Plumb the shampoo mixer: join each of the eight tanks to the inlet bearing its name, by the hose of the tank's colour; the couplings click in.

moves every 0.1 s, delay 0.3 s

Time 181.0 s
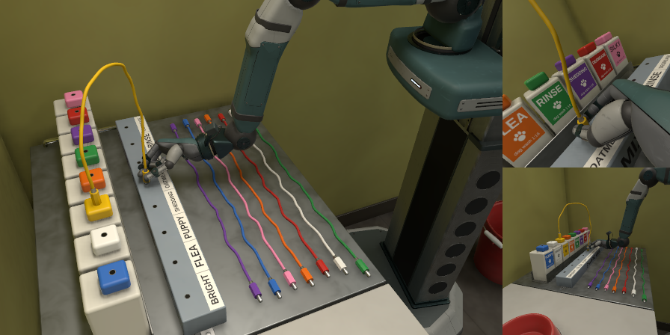C540 R441664439441533426422500563000t517537624i516558625m507545563e523566466

R501500501
R500500500
hold
hold
hold
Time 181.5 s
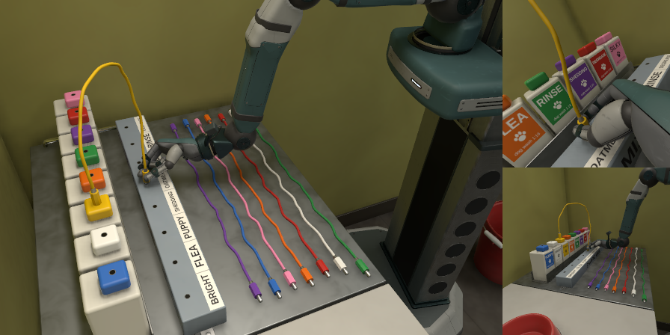C540 R441664438441533426422500562000t517537624i516558625m507545563e523566466

hold
Rt498512496i502486495
Rt500501500i500499500
Rt500498500i500502500
Rt500496500i500504500
Rt500496500i500504500
hold
Rt500497500m500500502
Rt499497500m500498506
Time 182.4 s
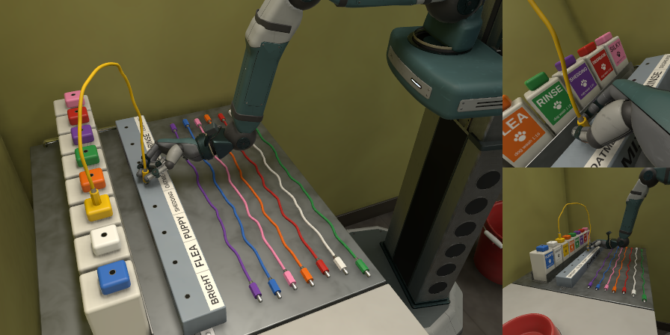C540 R440664438441533426422500562004t517534624i516561625m507545563e523566466

R500497500501500499500i500501500m500499504
R500491501504499496500t499498500m500499507
R500486501507498494500
R500485500509498493500t499499500i499501500m500500505
R500488500507498494500m500500503
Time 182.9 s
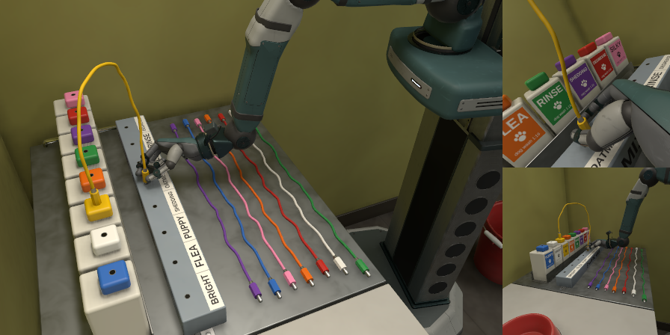C540 R440663439441534427422500562009t516530624i516564625m507544567e523566466

R499493500504499497500
R500498500m499500502
hold
hold
R500500501t500504500i501495500
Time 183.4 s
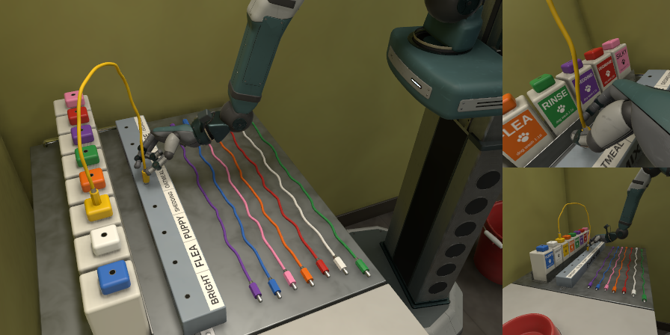C540 R441658439447547430420500560010t515529624i515565625m507544573e525555467

R501501502
hold
Rt500503500i500495500
Rt500503500i500495500
Ri500495500
Rt500503500i501495500
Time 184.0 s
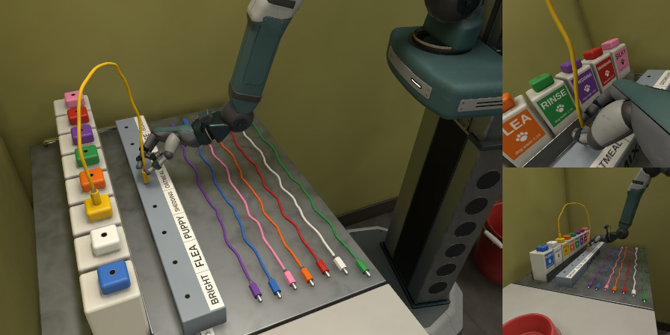C540 R441659439447547430420500560004t516533624i516560625m506544574e525555467

Rt500503500i501495500
R499501499t500503500i501494499
R498502497t499504500i500494499
R499503498i500494498
R500504499t500506498i501493497m500500499
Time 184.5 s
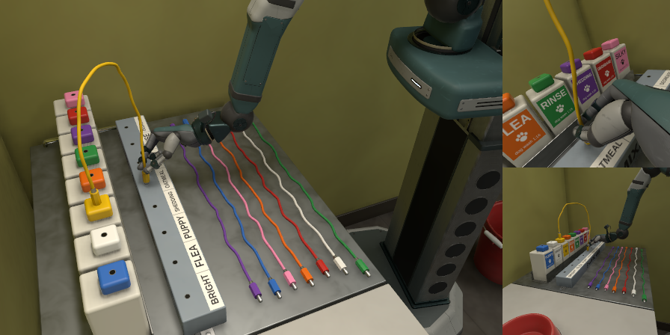C540 R441659439447547430420500560000t516536624i517554626m506544574e525555467

Rt501516494i503482493m501500497
R500504500t502525489i505474488
Rt502526489i504473487m500500497
Rm500500497
Rm500500497
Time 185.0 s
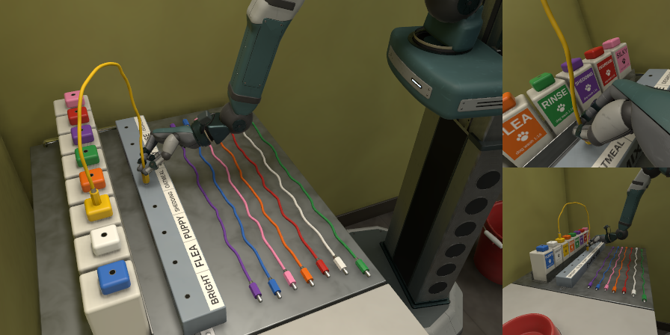C540 R440659439447547429420500560000t517537624i519551625m506544573e525556467

Rm500500497
Rm500500497
Rm500500497
Rm500500497
Rm500500497
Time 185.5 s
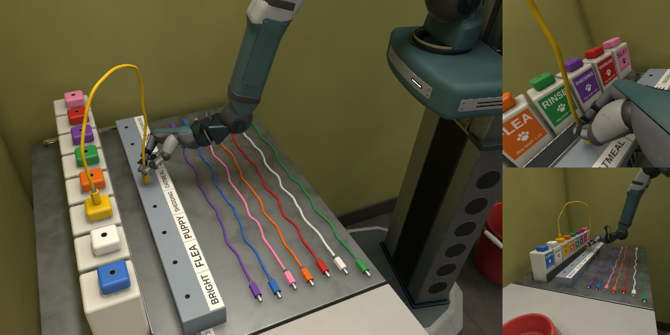C540 R440659438447547429420500560000t517538624i517549625m506544568e525556467

R500505501
R499507501m500501498
R499509501
R500511501
R501514501
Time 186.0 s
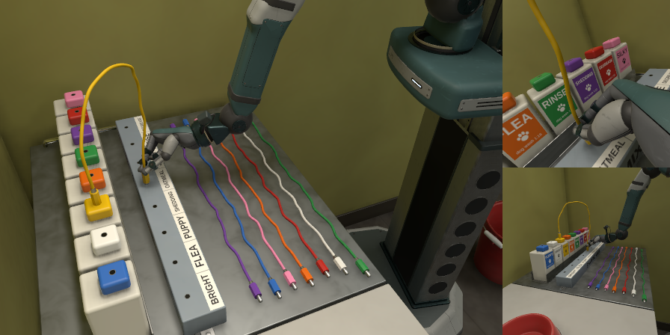C540 R440659438447546429420500560000t517538624i517549625m506544564e525556467

R501517501
R501520501
R502521501
R501521501
R503521501
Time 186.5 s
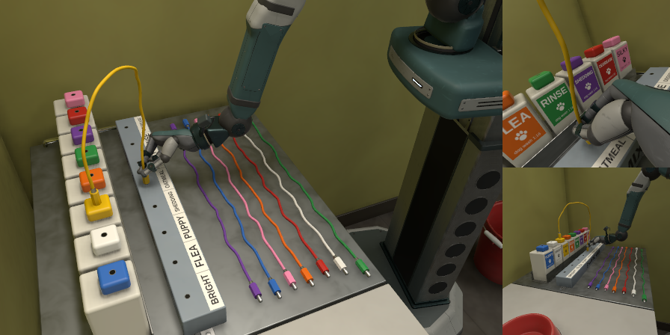C540 R440661438446546429420499560000t519538624i518548625m506545563e524559467

hold
R505513502
R505501502
R504494502
R504494501
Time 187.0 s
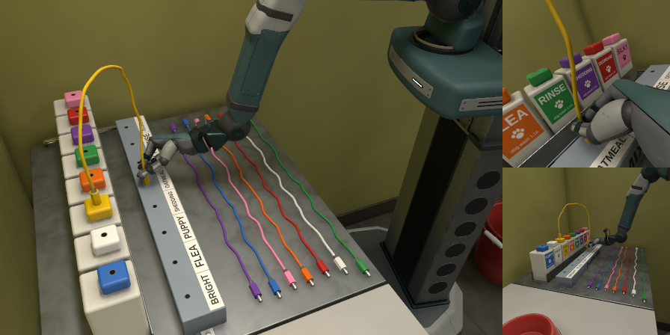C540 R439663438446545429420498560000t521539624i518547624m506545563e524562467

hold
hold
hold
hold
hold
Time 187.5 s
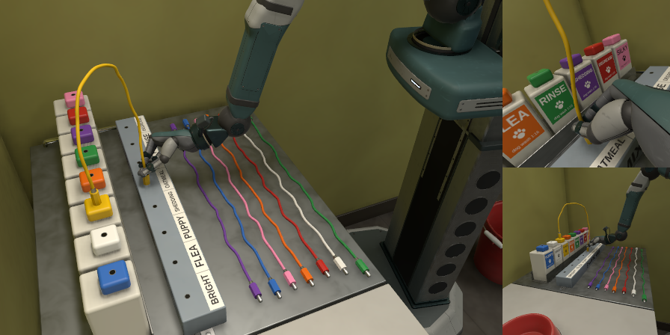C540 R440661438447547429420500560000t520540624i517548625m506545563e525558467

R502496501
Rt498517493i503483492m500500501
R502495502t496502498i500500498m500499506
R503494503t495489501i498516501m500499509
R507493508500501500500t496486501i498519501m500501507
R512493514500502500500t497486501i498520501m500500506
R515493522503502499500t499492500i499509500
R518493529507502498500t500498500i500502500
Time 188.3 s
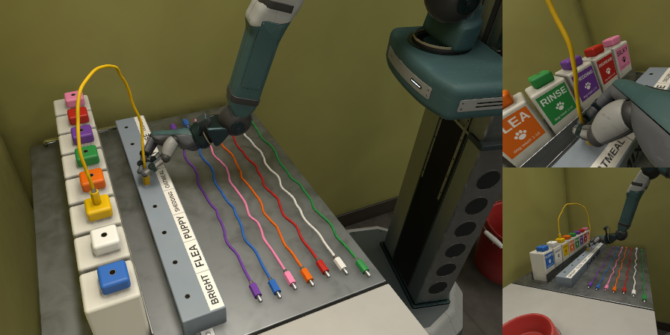C540 R440660439447547430420500560000t517535624i516555625m506544570e525557467

R517491532512500497500
R514492532516498496500
R509493528519496495500i500499500
R506494525519495494500
R505494523518494493500
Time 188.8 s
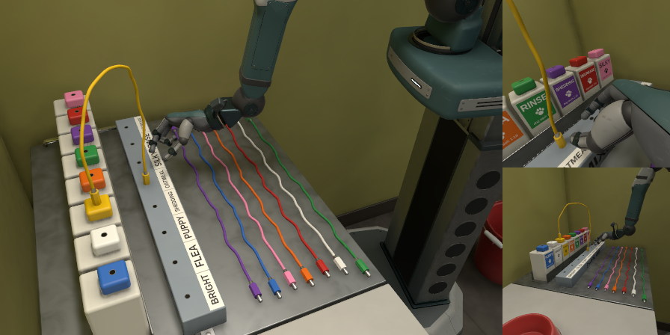C540 R448656452447557437421495562015t515526625i515568626m506544574e526548473

R505495523518494493500
R505495524518493493500
R504495524518492492500
R504494524517492492500
R504495524516492492500
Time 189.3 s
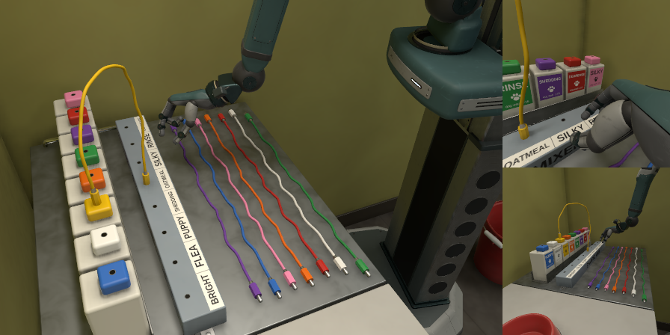C540 R452655466459579455415485550015t515526625i515568626m506544574e530538479

R503497523516491492500
R500498523516490492500
R498500521515489491500
R497501521515489491500
R495503520514488491500
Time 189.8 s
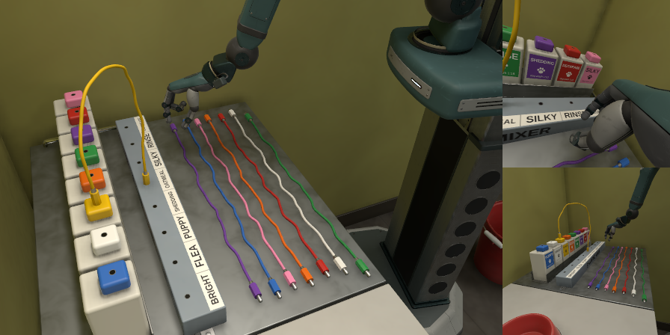C540 R454653478476594476406484532015t515526625i515568626m506544574e534531485

R493505519514487491500
R491506518513487491500
R491506518512487492500
R491507518512487492500
R491507518511486491500
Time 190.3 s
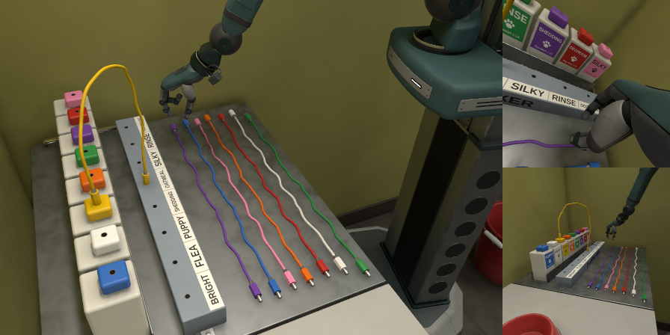C540 R452655489494600499400494508015t515526625i515568626m506544574e534531489

R492507518511485491500
R491507518510485491500
R492509518510485491500
R492512518509485491500
R493520516508486492500
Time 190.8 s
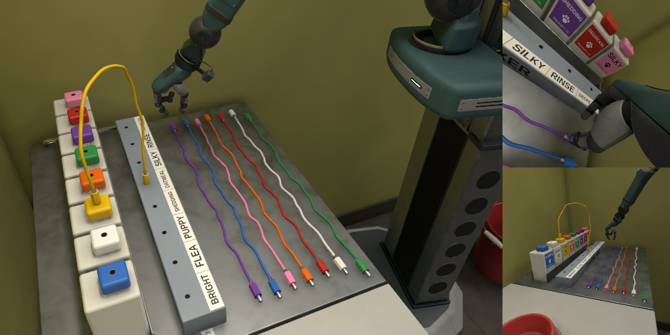C540 R448658499507598519402510483015t515526625i515568626m506544574e531536492

R494527513506488494500
R496528508503493497500
R499524503
R500514500500500500500
R500505500
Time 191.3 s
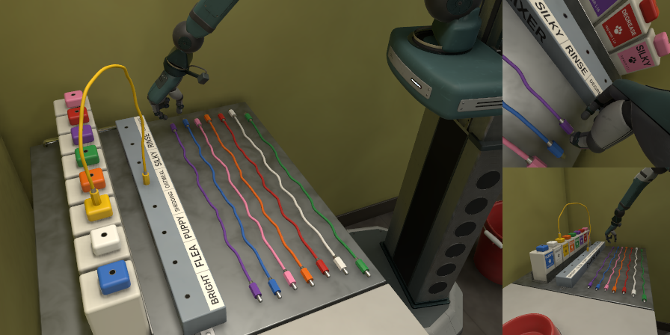C540 R445668507514593535411527463015t515526625i515568626m506544574e526548495

hold
hold
R500503501
R500507502500501500500
R500511502
R500512501
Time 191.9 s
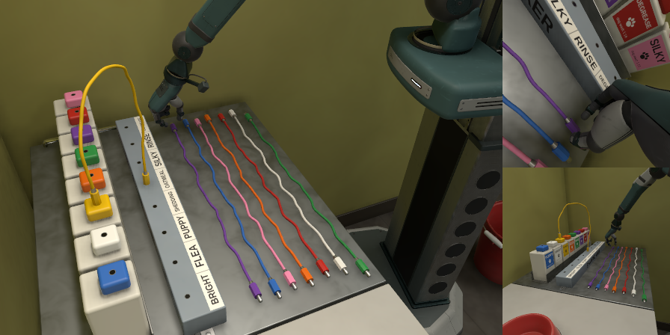C540 R445673508514593535411527463015t515526625i515568626m506544574e524554495

R500511501
R500508501
hold
R501503500
hold
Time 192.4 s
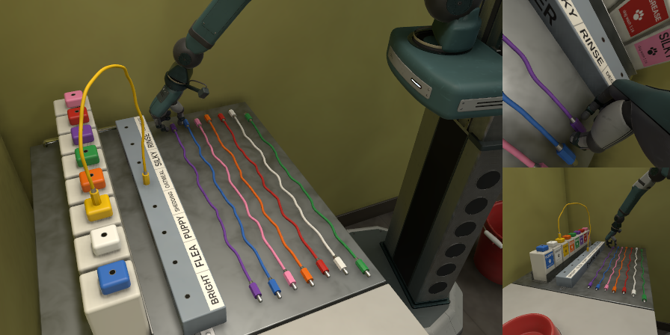C540 R444677508514593535411527463015t515526625i515568626m506544574e523558496

hold
Rt500506500i500496501
Ri500496500
Rt500506500i500495500
Rt500505500i501494500
Rt500505500
Rt500505500i501495500
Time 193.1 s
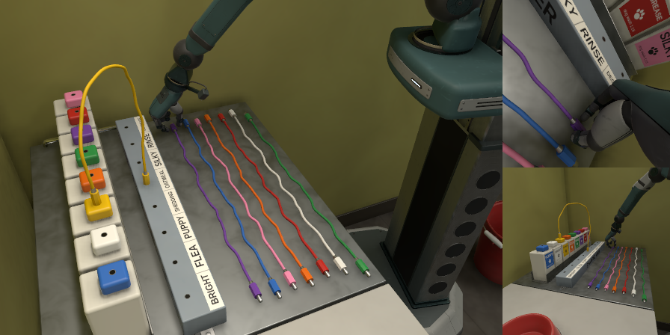C540 R444678508514593535411527463009t515530625i515563626m506544574e523558496

Rt500503499i500497499
Rt500505498i500494498m500500497
Ri501495498
Rt500508498i501493498m500500497
R501501500500500500500i501493498m500500497
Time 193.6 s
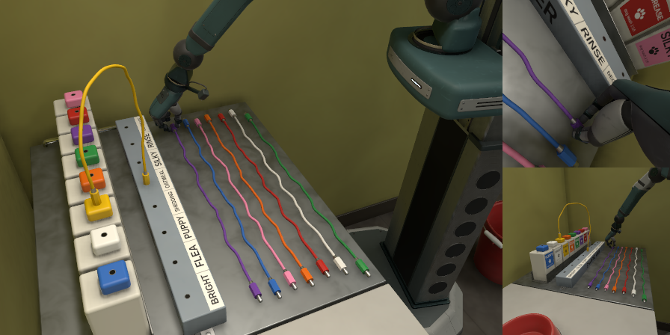C540 R444678508514593535411527463003t515534625i516559626m506544574e523558496

R503502500501500504500
R504503501502499509500t501507498m500500497
R505504501502499511500
R505506501502499511500m500500497
R505507501502499511500
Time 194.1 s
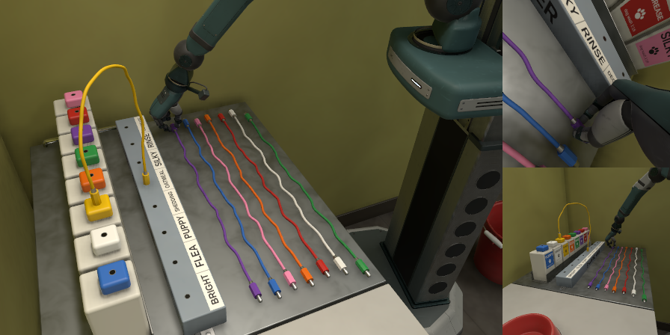C540 R444678508512593535410525463002t515535625i516558626m506544570e523558496

R506508501502499511500
R506509501502499511500
R506510501502500510500
R504509501501500506500
R503507501
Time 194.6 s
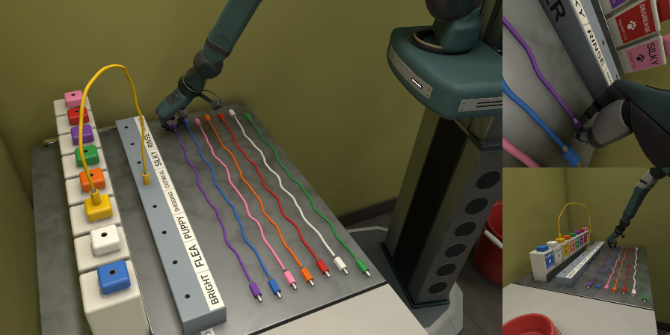C540 R445679509492592539408508463002t514535624i516559626m507544566e524554496

R502502501
R502497501
R501491501
R501487501t501506499i501493498
R500490501m500500501
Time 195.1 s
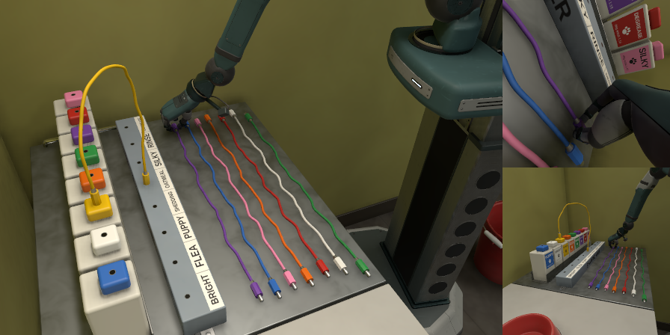C540 R446679509483590540407499462003t514534624i516559626m507544566e524554496

hold
hold
R500500500m500500501
R501499500t500508498i501492498
R500493500t501512496i502488496m500500499
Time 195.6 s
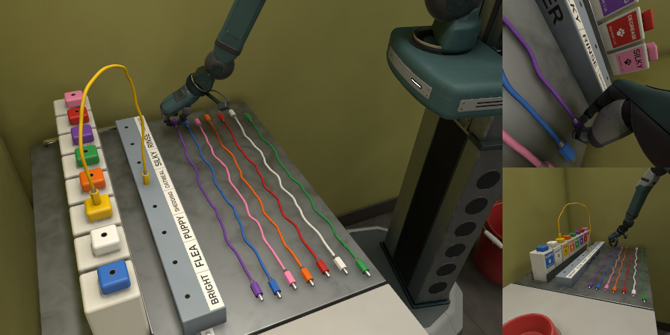C540 R446675509484590540407500462003t515534625i516559626m507544567e525550496

R500486499t501514495i502486495m500500498
R501479495497502502500m500500497
R502475490494505504500m500500497
R502474486491508505500
R502476483488510506500
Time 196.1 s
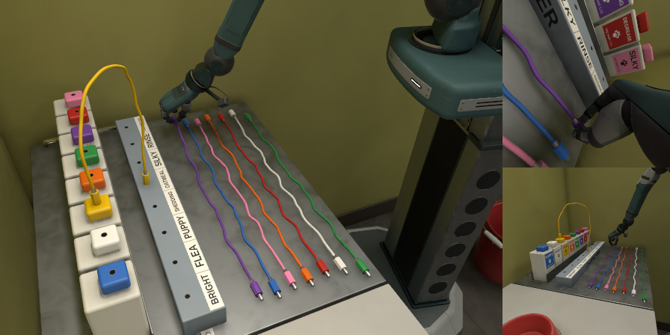C540 R446671509484590540407500463002t514534625i516559626m507544566e526548496

R502479480486511506500m500501499
R503480479485511507500
R503480479485511507500
R503481479484510507500
R503481479484510507500
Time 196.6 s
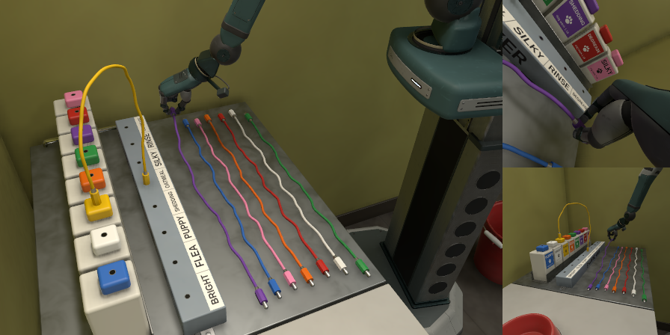C540 R447660500480595525403485479002t514534624i516558626m507545564e530538493

R503481479484510506500
R503481479484509506500
R503481479483509506500
R503482479483509506500
R503482479483508506500
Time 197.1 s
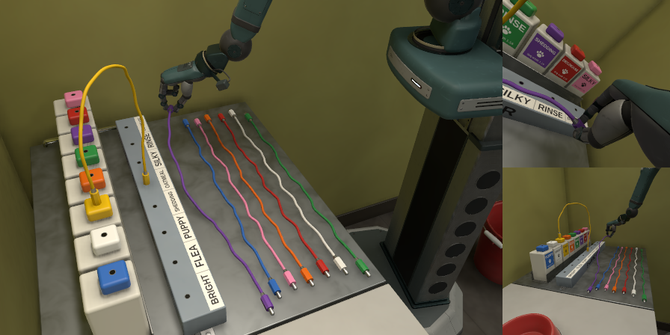C540 R449649489471596502404471503003t514534624i516558626m507545563e534531489

R503482479483508506500
R503482479482508506500
R503482479482507505500
R503482479482506505500
R503483479481506505500
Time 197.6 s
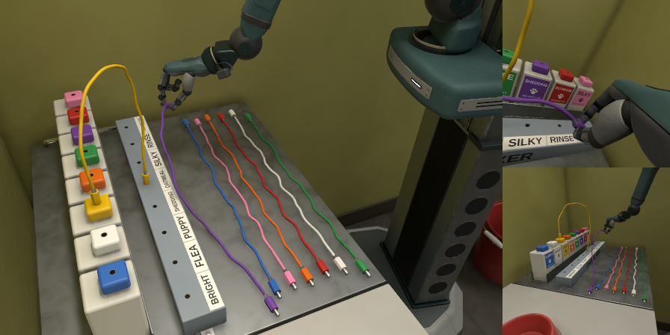C540 R450640478460589479410466527003t514534624i516558626m507545563e537526485

R503482479481506505500
R503483479481505504500
R501483479481505504500
R494485479481504504500
R486487480481504504500t504514496m500500499
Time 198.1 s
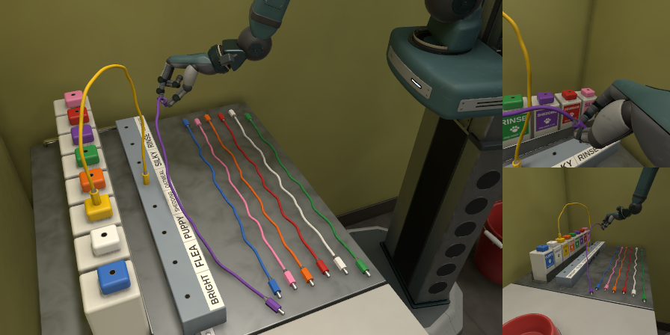C540 R451630466449574457417471548003t513534624i516558626m507545563e540522481

R472491481481504503500
R459495482482504503500
R450499485484504503500t504516495i502486495
R446502488486503502500t504518494i503483494
R446504491488503502500t505521493i504481493
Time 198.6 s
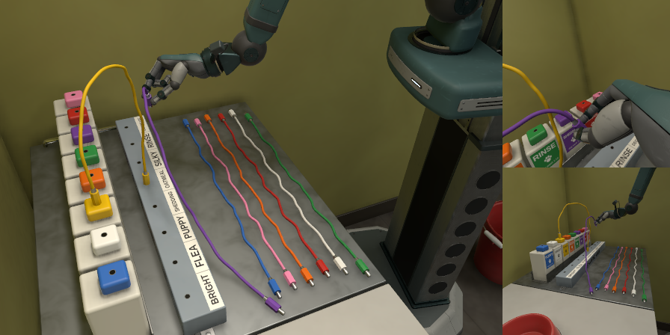C540 R443623455441554439422485561003t513534624i516558626m507545563e540523477

R449506493490503502500t505523491i504478491
R457508495492502501500t505526490i503476489
R465510496494502501500t506527489i502473488
R478512499496501501500i502473487
R489514501t509527489
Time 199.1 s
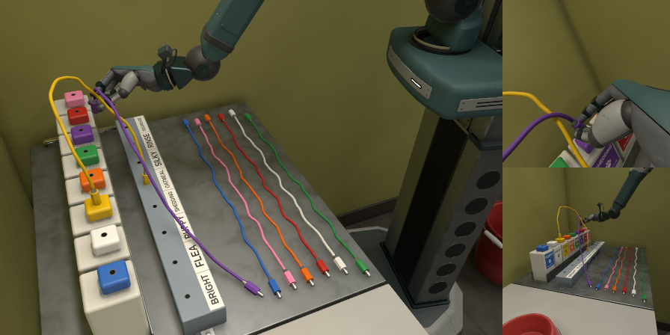C540 R417624448437537432426497567001t512535624i519558626m507545562e530539474

R497510502t510524491i503477490
Rt509517495i501484494
Rt509514496i501488496
hold
R500500501
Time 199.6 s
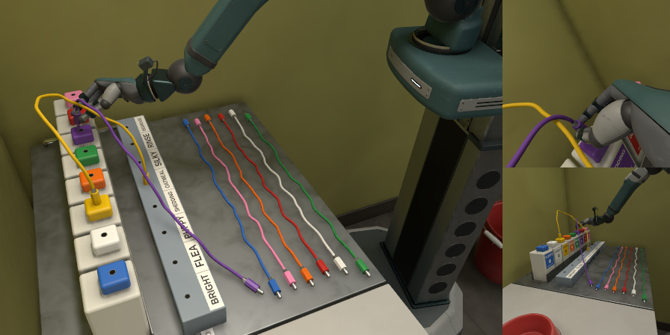C540 R409629447435533431427500568001t511535624i516558626m507545562e525551473

Rt504515495
hold
hold
hold
R500500500499500500500
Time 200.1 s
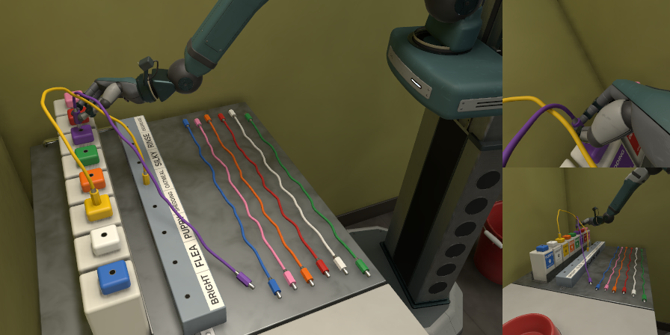C540 R409629448435533431427500568003t516534625i516558626m507545562e525551473

hold
hold
R500501502t502514495
R500503504
R500504503500500500500
R500504501
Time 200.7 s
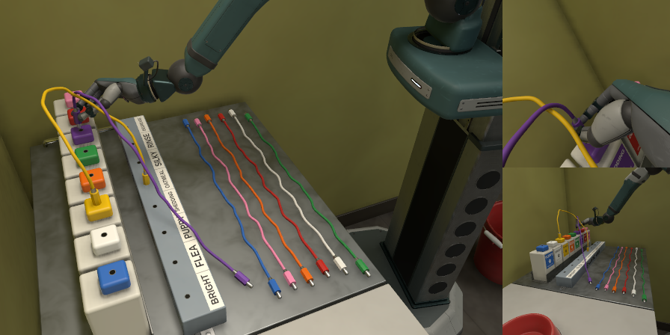C540 R409629448435533431427500569003t516534625i516558626m507545562e525551473

R500503500
R500504500
R500505500
R500505500
hold
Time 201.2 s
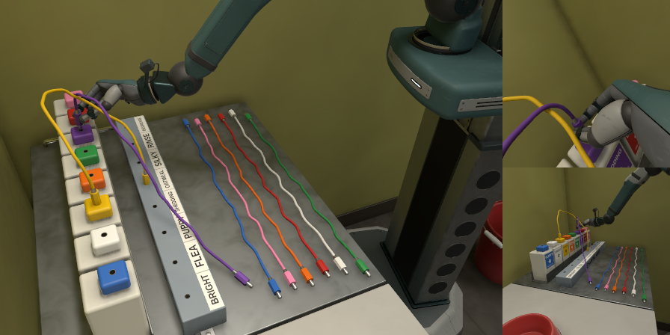C540 R409631449435533432427500569003t515534624i516558626m507545562e525553474

Rt502516495i502486494
Rt502518494i503483493
Rt502521493i503480492
R500501500501500499500t502524491i503477491
R499499500503499498500t503527489i504475489
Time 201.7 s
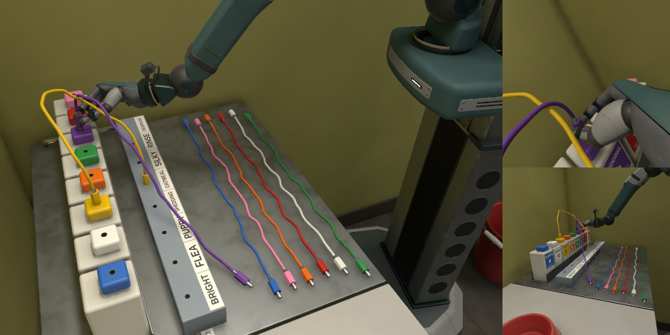C540 R409632449435533431427500569003t516534624i516558626m507545562e524554474

R498498500505499496500t503527489i504473488
R497500500504499497500i501473487
R499504501t503524491i504477490
R500507500501500500500t502521492i504480492
R500508500t502524490i504478490
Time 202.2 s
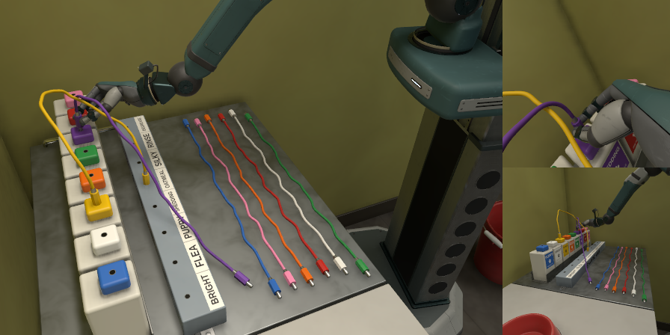C540 R409632448436537432427499568002t516535624i516558626m507545562e525553474

R500509500t502527489i505475489
R500509500t500528488i502473487
R499511500
R500511500t500527489i505474488
R500511500
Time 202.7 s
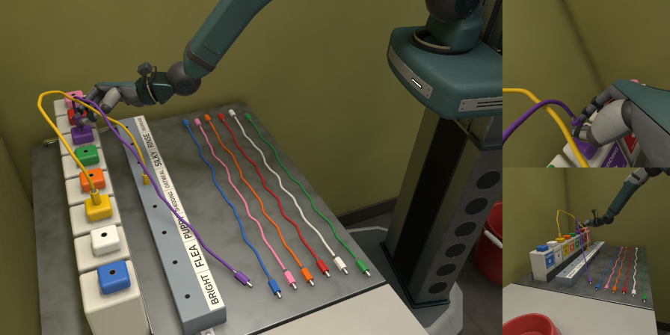C540 R409633448437538433426498568002t518535624i518558626m507545562e524554474

R500510500
R500505500
R500500500
R500499499t498527489
hold
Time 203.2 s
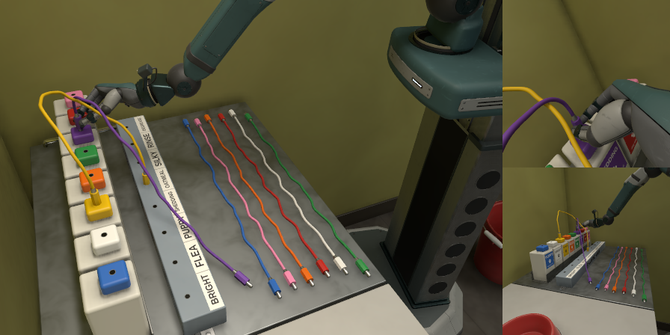C540 R408634449437538433427498568002t519535625i516558626m507545562e524555474

hold
hold
hold
Rt499514495i502486495
Rt501500500i500499500
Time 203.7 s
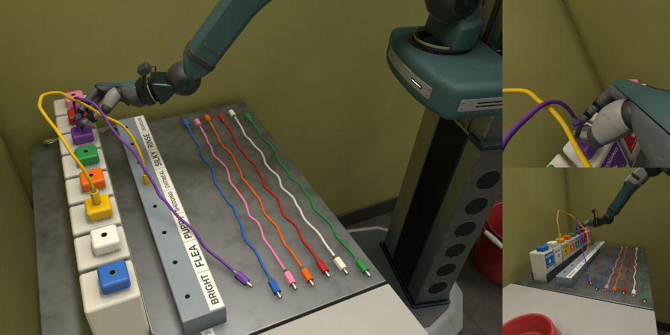C540 R409633448437539433426498568002t516535625i516558626m507545562e524553474

Rt500498500i500502500
Rt500496500i500504500
Rt499494499i499507499m500500502
Rm500497504
Rt499497500i499503500m500500506
Rt499500500m499499508
R499496500501500499500i500499500
R498491499502499497500m500500505
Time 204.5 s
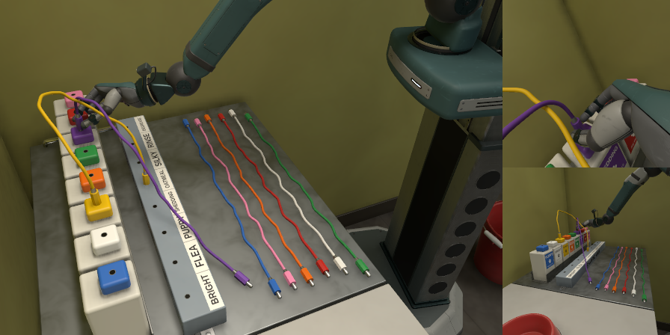C540 R409634448437539433426499568011t516528624i515565625m507544564e524553474

R497486498503499496500m500500502
R498484497504498495500m500500502
R498487497503499496500m500500502
hold
hold
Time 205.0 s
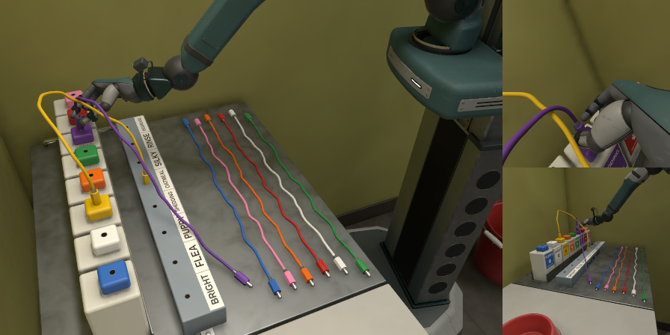C540 R408631448439543433426499567011t515528624i515565626m506543572e525551474

hold
hold
hold
R501500500501500500500t500504500i501495500
R502501500
R502500500501500499500t500504500i501495500
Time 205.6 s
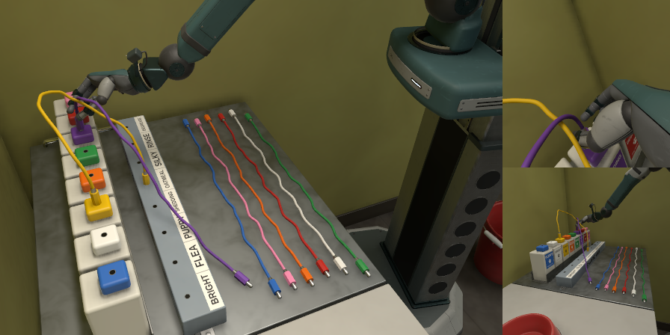C540 R408628447441546434425500566011t515528624i515565625m507543574e526548474

Rt500504500i500495500
R500500500500500500500t500504500i500495500
Rt500504500i500495500
Rt500504500i501494500
Rt500504500i501494500
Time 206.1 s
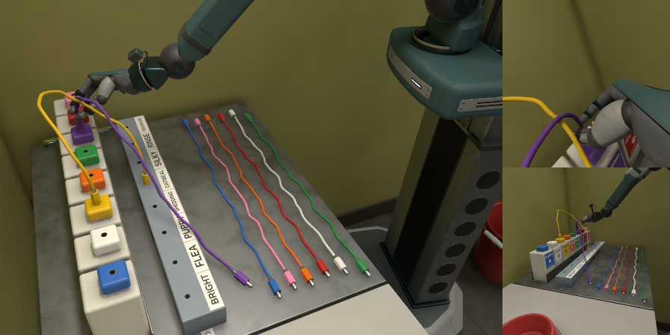C540 R408628447442548434425500566003t515533624i516559626m506543574e526547474

R499500499t500499500i501494499
R498502499t500506498i501492497
R498503499t500514496i502486495m500500497
R500504500i502486495
Rt501517495i503484494m500500497
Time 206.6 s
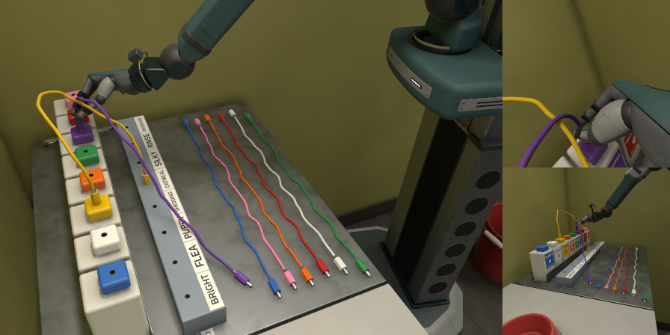C540 R408628447442547434425500566000t516534625i517553626m506543574e526547473

Rt501519493i503481492m500500497
Rt501522491i503478490m500500497
R499503500t500525490i501476489m500500497
Rt501527489i502474487m500500497
Rt501528488i503473486m500500497
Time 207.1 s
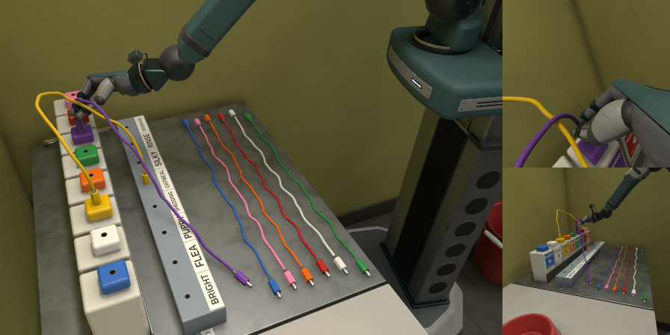C540 R408628447442547434425500566000t518536625i520552626m507544570e526548473

Rm500500497
Rm500500497
Rm500500497
Rm500501498
hold
